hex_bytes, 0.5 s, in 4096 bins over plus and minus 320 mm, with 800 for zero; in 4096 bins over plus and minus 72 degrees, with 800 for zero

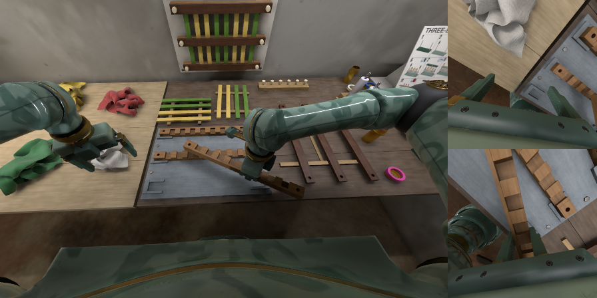R 85 432 193, 0 100 1, 44 -1 90, 30. L -333 393 214, 0 100 0, 91 0 42, 110. Base. Camera 521, 0 84 54, 100 0 0

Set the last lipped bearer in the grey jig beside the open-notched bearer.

9D76DA81E8057F955DFFF800800800800800800000800800800
